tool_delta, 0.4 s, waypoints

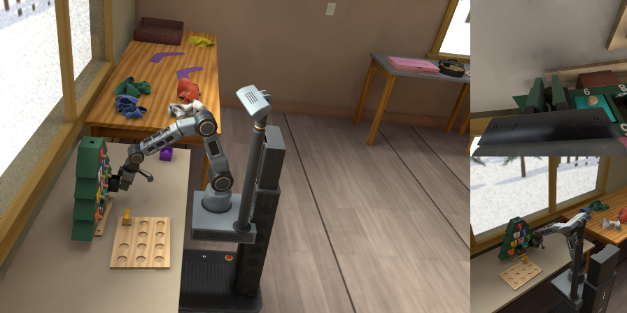R -369 1168 1580, -27 96 -2, 8 0 -100, 15. Base. Camera 1261, 7 51 86, 99 -13 0

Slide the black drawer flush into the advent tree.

R458502501502478503511 B500500500
